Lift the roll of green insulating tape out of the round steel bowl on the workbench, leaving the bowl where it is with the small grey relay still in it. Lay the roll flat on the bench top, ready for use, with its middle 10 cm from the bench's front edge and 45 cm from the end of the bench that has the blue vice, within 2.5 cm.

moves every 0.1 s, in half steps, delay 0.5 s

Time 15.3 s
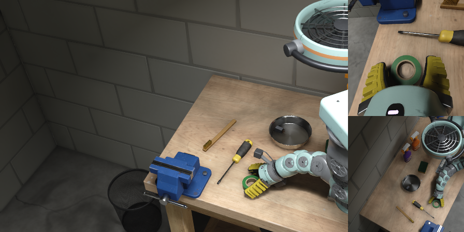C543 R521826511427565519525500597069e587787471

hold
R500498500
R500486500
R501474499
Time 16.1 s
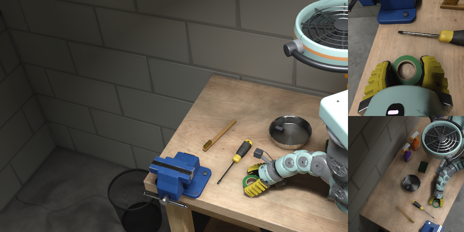C543 R521825511427565519525499597056e587786471

hold
hold
R513500491
R531500477
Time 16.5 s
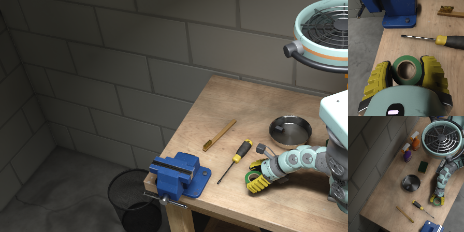C543 R523818509427565519525499597056e591782470

R548502461499502499500e537500452
R556502454e538504435
R552514460e531506439
R539526469e522508453
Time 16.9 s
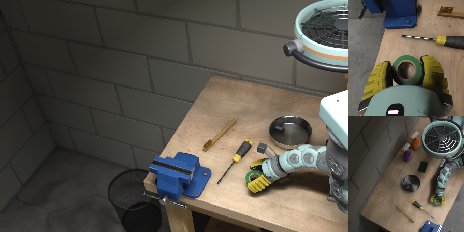C543 R524818508427565519525499597056e592782469

R523532484500500500500e508514473
R510530493e502514485
R503526497e497512494
R501520499
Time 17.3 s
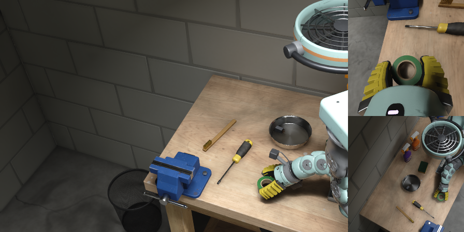C543 R534818501427566520526499597056e598782461

R500512500
hold
hold
hold
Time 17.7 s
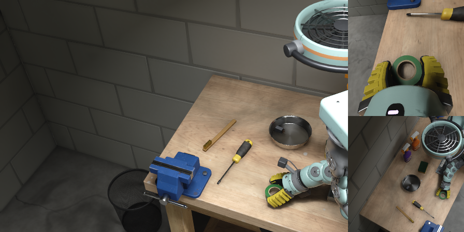C543 R538825497427566520526500597056e600784454

R500504500500500500510
R500504500500500500509
hold
R500502500
hold
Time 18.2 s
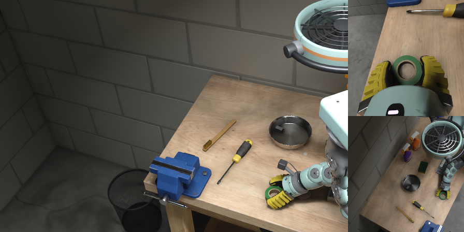C543 R538826497427566519525500597056e600785454

hold
R504488499501502501518
R510470499
R521448494500500500500
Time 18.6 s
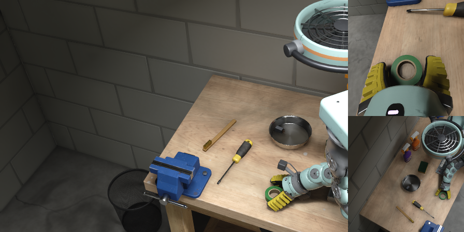C543 R538827497427566519525500597070e600786454

R534428493
R543426487
R543432487e514482474
R532452490500498500500e505496479
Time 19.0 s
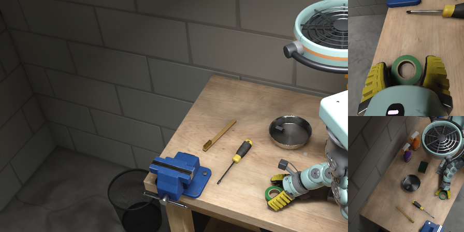C543 R539824497427565520526500596069e601784453

R516478496
hold
hold
hold
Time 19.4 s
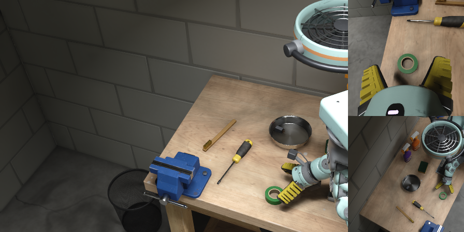C543 R547810495427566520527499596087e605777448

R500498500
hold
hold
hold
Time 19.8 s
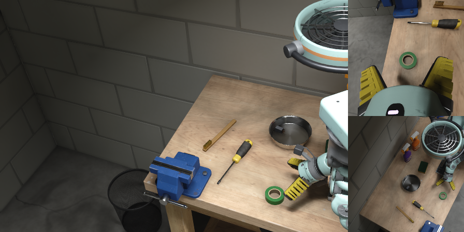C543 R549807494427566520526500597087e606777447

hold
hold
hold
hold
hold
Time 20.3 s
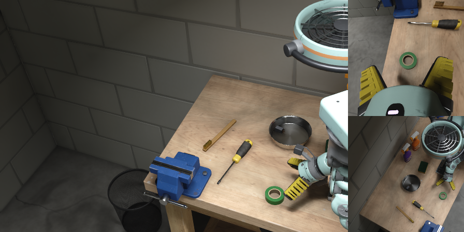C543 R549807494427566520526500597087e606777447

hold
hold
hold
hold
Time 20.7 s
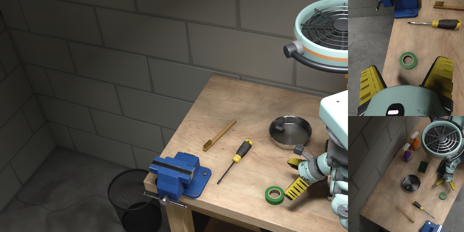C543 R549807494427566520526500597087e606777447

hold
hold
hold
hold
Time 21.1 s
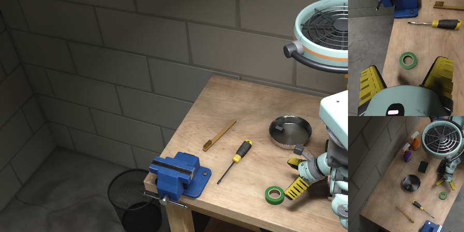C543 R549807494427566520526500597087e606777447

done
